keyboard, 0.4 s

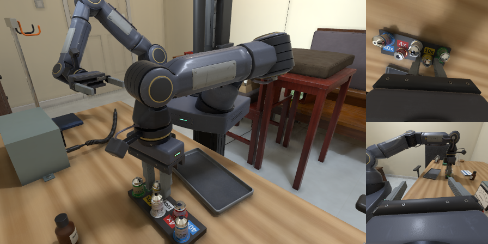R -247 220 695, 83 7 -56, -55 -7 -83, 110. L -56 333 363, 0 100 0, -78 0 62, 34. Camera 370, -1 45 89, 100 1 0

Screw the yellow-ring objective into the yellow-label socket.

L> d2 r26 w3 q1
